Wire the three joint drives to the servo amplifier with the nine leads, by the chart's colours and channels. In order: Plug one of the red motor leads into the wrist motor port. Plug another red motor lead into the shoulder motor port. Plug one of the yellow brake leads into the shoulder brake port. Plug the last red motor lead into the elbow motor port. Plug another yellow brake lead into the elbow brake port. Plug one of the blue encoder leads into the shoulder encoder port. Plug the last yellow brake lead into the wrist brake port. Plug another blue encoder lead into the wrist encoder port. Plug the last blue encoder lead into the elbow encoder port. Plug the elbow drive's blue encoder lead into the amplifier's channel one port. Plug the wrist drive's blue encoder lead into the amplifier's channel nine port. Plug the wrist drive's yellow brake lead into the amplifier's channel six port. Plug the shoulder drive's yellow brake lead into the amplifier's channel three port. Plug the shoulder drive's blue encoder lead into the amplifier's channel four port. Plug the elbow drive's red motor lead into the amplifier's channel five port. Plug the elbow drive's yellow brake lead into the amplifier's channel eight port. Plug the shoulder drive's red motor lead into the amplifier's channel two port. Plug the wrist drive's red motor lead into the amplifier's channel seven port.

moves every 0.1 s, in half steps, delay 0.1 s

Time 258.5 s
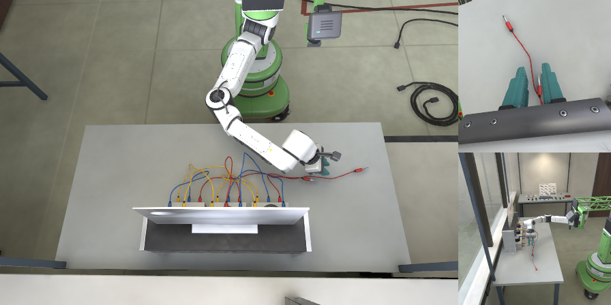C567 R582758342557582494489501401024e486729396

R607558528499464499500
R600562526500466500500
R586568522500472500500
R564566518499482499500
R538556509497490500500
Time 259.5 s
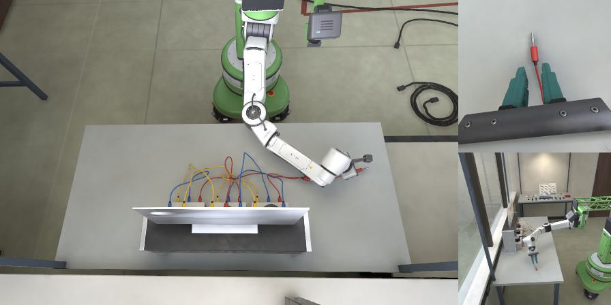C567 R614784351556582515525500403024e515742391

hold
hold
R497498500
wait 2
R500500500
hold
R503500500
R510506502
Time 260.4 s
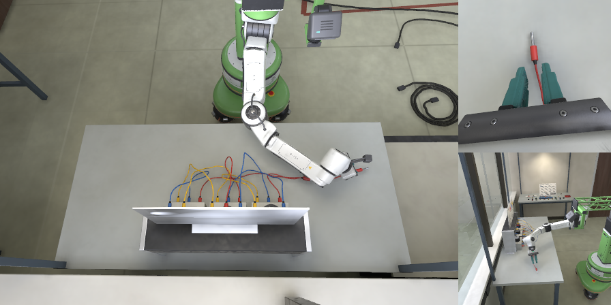C567 R614784351556582515525500403024e515742391

R521514506500502500500
R534524508500506500500
R539530508499506501500
R535532506499504501500
R525530504500502500500
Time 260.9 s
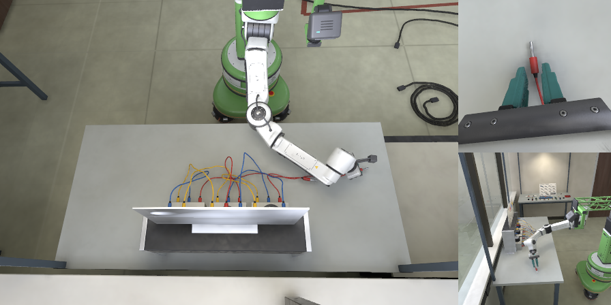C567 R621789352556582513522500402024e519744391

R514524504
R507518502
R504508502
hold
hold
R501502501500500500476
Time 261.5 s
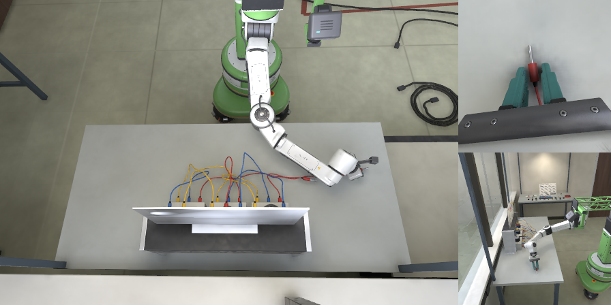C567 R624794353556582512521500402024e523746392

hold
hold
hold
hold
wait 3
R500476500500502500500
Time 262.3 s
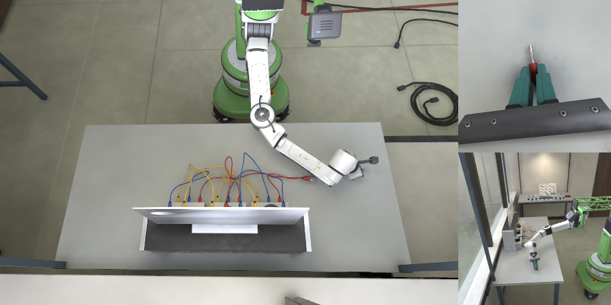C567 R624794353556582512521500402012e523746392

R493448498500504500500
R469424490500516500500
R443416484500530500500
R421416477500542500500
R411424472500546500500
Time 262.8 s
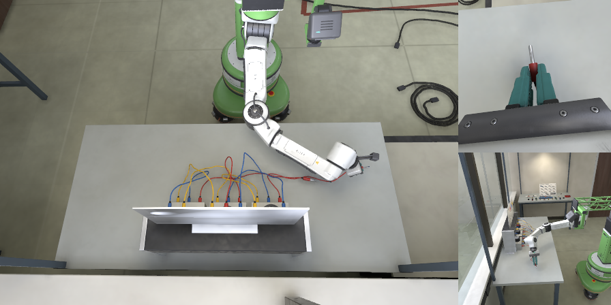C567 R618780350557582505509500400012e514739390

R408428472500548500500
R408428472501550499500
R407428473501550499500
R405430472501548501500
R405428472501548501500e439442527
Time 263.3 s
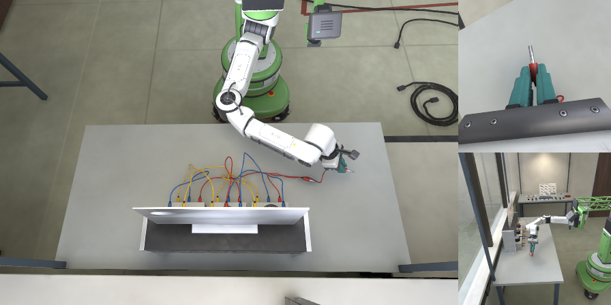C567 R594760343554582480465500406012e490724394

R404428473500550500500
R402432474500550500500
R401434473500550500500
R397440471501552501500
R394446474501554501500
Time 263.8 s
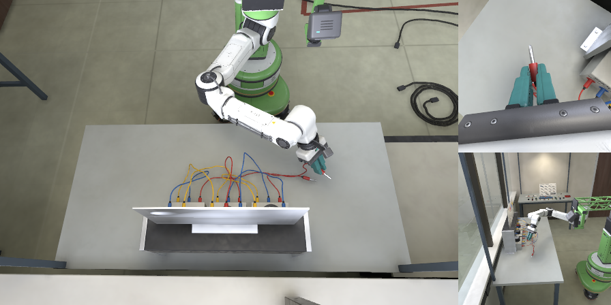C567 R567742335540582458427500432012e475708403

R393460472500554500500
R393476472499554501500
R391502474500554503500
R395524472500552500500
R412538458500544500500
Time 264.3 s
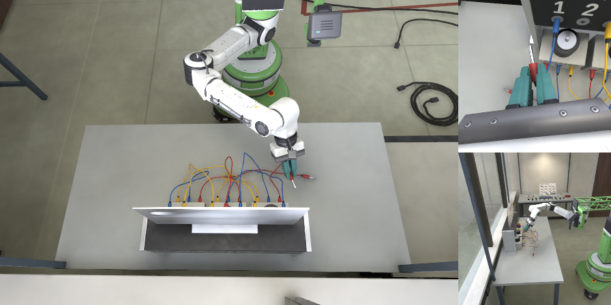C567 R539734328514582444403500476012e467696412

R435540445500532500500
R465532445500518500500
R484520458499508501500
R499508477
hold
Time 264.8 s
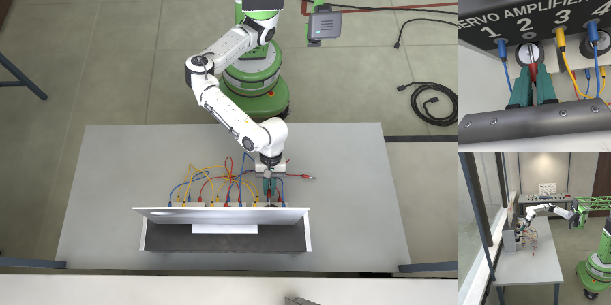C567 R524743315499582443400500501012e468699409

hold
hold
hold
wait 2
R501500501
hold
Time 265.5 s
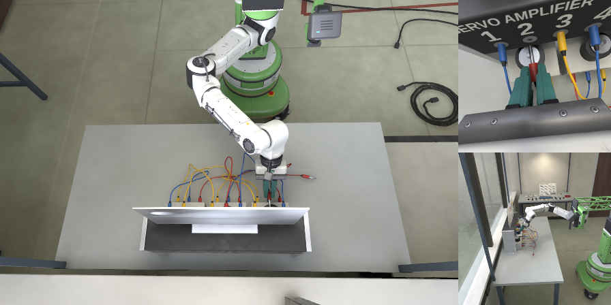C567 R524743314499582442400500501012e469699409

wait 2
R500500497
R499500493
R498500491
R498500489
R499498487
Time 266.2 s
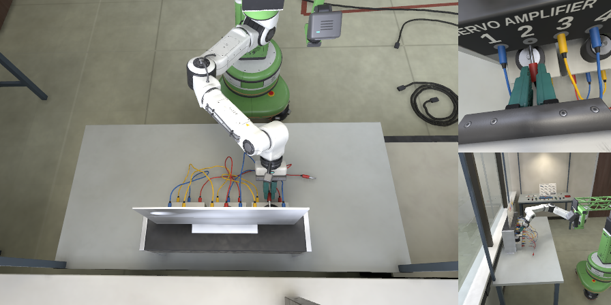C567 R524743313499582442400500501012e469700408

R501498489
R499498493
R499498493500500500500
R501498492
R501498492
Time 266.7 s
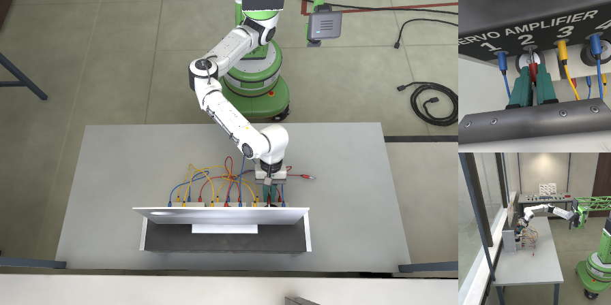C567 R524743310499582443400500502012e471700407

R501500492
R499500490
R501498489
R501500486
R501500486
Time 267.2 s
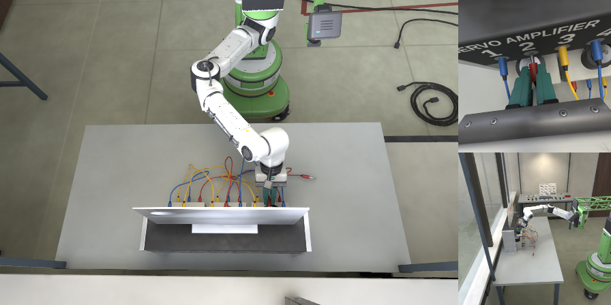C567 R524743308499582443400500502012e473701406

R499500487
R500500484
R500500482
R500500479
R500500479
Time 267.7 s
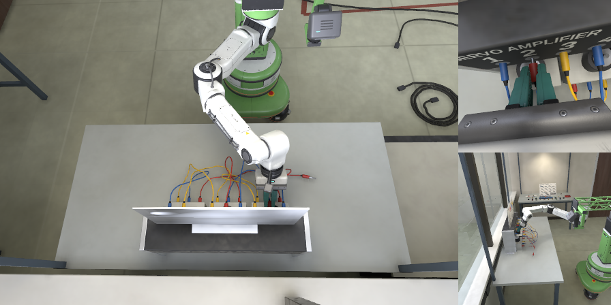C567 R524743306499583444400500502012e475701404

R500500484
hold
R499500493
R500500497
R501500501
R500498503
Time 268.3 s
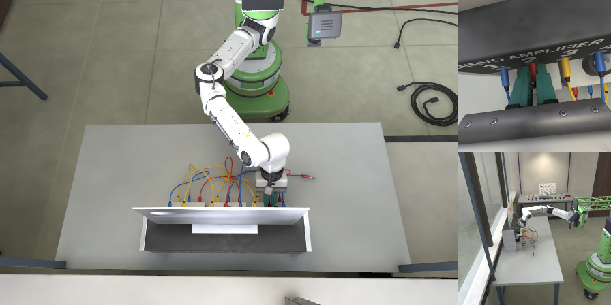C567 R524743304499582443400500502012e475702404

hold
hold
R501498501500500500512
hold
hold
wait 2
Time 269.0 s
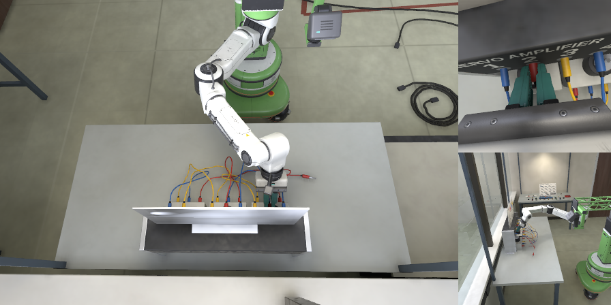C567 R524743304499582443400500502013e475702404

hold
R498494504
R500474521500498500500
R508456539500492500500
R526458554500472500500
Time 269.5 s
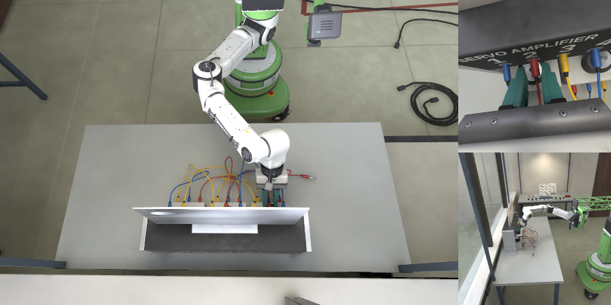C567 R524740307500582443400500500024e474700405

R544474562500454500500
R552492561500446500500
R553504557501444499500
R553512554501442499500
R552520556500442500500
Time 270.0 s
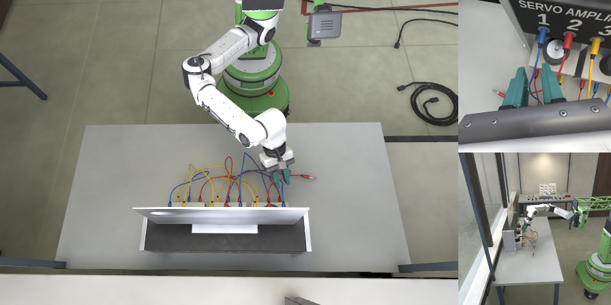C567 R536736323524582448409500458024e465701411

R553530557500442500500
R555538559501442499500
R552548558501442499500
R550556560500442500500
R550564560500442500500
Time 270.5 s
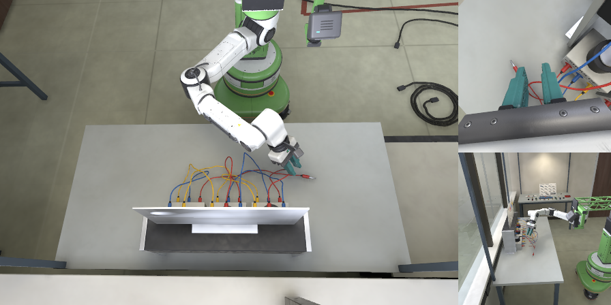C567 R550746338547582467443500418024e462715411

R546574555501448499500
R533594540501462499500
R520608525500476500500e508580503
R508612512500488500500
R504600504
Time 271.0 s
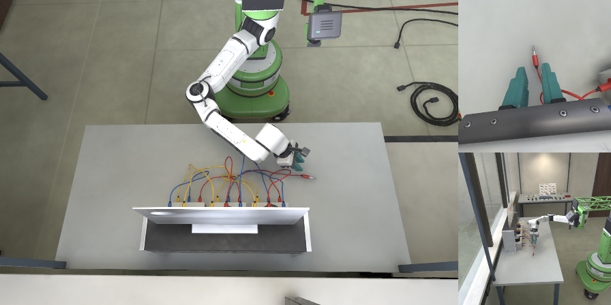C567 R558770349556582486476500403024e464735410

R499576501
R499548501
R499522499
hold
hold
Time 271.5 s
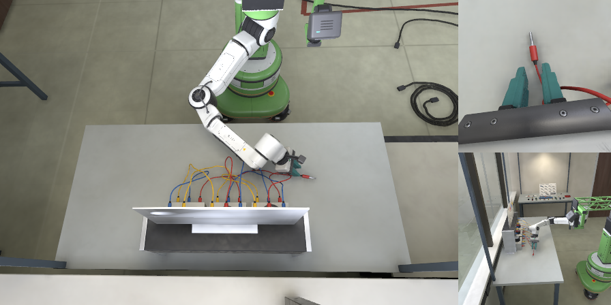C567 R559785350556582487477500403024e465745412

R511506498
R523514496
R533522492
R536526489500498500500
R533528492
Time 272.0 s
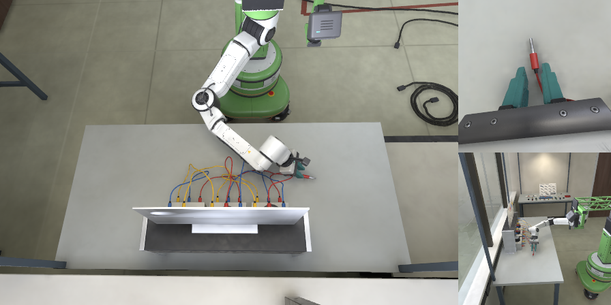C567 R564788348556582487477500403024e468746410

R524528494
R513522497
R507514499
R501506499
hold
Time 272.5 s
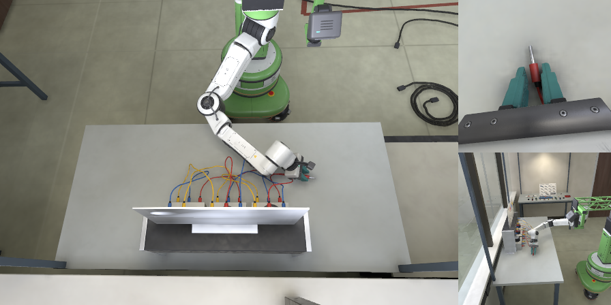C567 R568794347556582488478500403024e473749408

R500500500500500500476
hold
hold
hold
hold
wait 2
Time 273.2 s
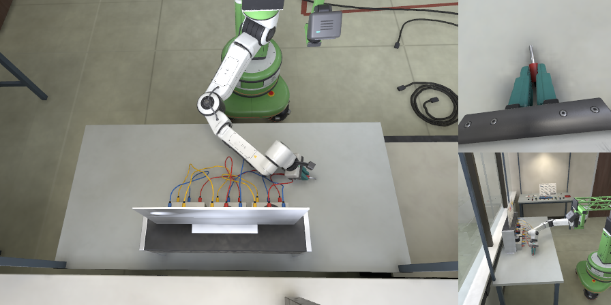C567 R568794347556582487478500403012e473749408

hold
R500474503
R496444511
R484422536500496500500
R470420566500490500500
R462424584500486500500
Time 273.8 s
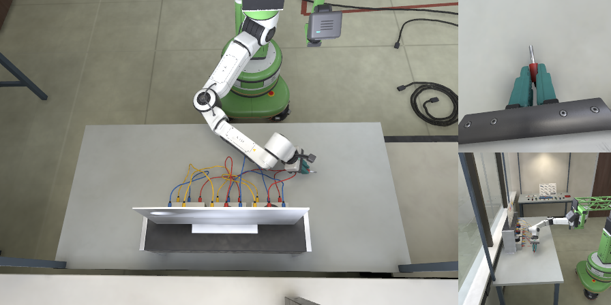C567 R566782352556582488480500402012e469744408

R459430595501486501500
R457436599503486500500
R454434596501486499500
R444432582501494499500
R431430561501504501500
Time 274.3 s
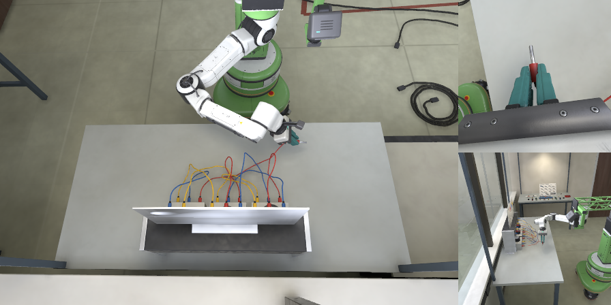C567 R554764377557582494491500400012e454736420

R414438515501522501500
R403448471501538499500
R397456441501548499500
R399460429500552500500
R401464425499554501500
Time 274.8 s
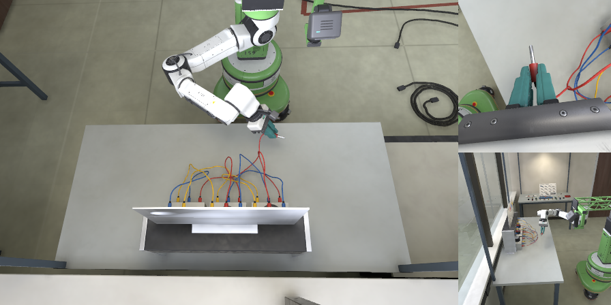C567 R530749373553582479462501407012e441728436

R398464424499554501500
R400464426500554500500
R397466426500554500500
R397468426499554501500
R397472426499554501500
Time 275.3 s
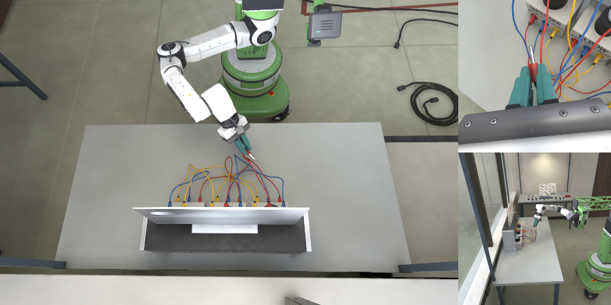C567 R503740353537582456423501437012e437718443

R395478427499554501500
R394484426499554501500
R394498426500554503500
R398512427500552503500e517488468
R415524423499544501500
